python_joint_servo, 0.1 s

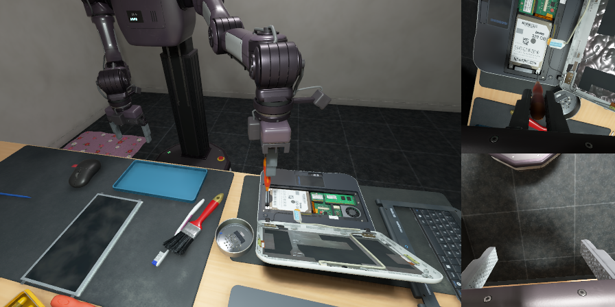R joints 14 -7 -37 91 10 -107 28, 442 32 770, 0 0 -100, 0 100 0, 110. L joints 64 27 13 30 -15 -93 -92, 654 536 898, 6 3 -100, 97 22 7, 17. Torso joints 681. Camera 1022 550 1227, -75 -20 -63, -23 97 -4
right.servo_j([0.243, -0.121, -0.653, 1.591, 0.183, -1.860, 0.486])
right.gripper.move(0.110)
left.servo_j([1.125, 0.472, 0.229, 0.518, -0.255, -1.621, -1.614])
left.gripper.move(0.017)
torso.move(0.681)

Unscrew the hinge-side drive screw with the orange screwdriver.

right.servo_j([0.244, -0.122, -0.653, 1.589, 0.183, -1.860, 0.486])
left.servo_j([1.113, 0.446, 0.210, 0.541, -0.011, -1.632, -1.310])
left.gripper.move(0.000)
